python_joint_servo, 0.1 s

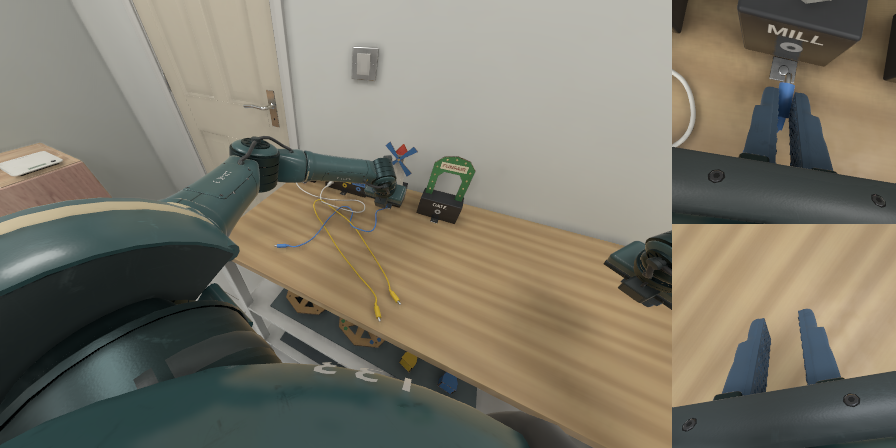R joints 72 33 -72 83 -143 88 78, 634 -239 116, 52 -32 -80, -53 -85 -1, 24. L joints 80 42 -97 72 -122 52 57, 665 311 42, 56 11 -82, 20 -98 0, 11. Torso joints 361. Base. Head 40 42. Camera 93 54 495, 57 48 -67, 64 -77 0
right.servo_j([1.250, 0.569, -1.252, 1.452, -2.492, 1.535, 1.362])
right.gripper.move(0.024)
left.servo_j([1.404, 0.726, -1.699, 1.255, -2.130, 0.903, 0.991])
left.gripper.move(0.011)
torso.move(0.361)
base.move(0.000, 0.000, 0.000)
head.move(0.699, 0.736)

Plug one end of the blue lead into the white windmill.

left.servo_j([1.403, 0.719, -1.697, 1.235, -2.120, 0.897, 0.974])
left.gripper.move(0.000)
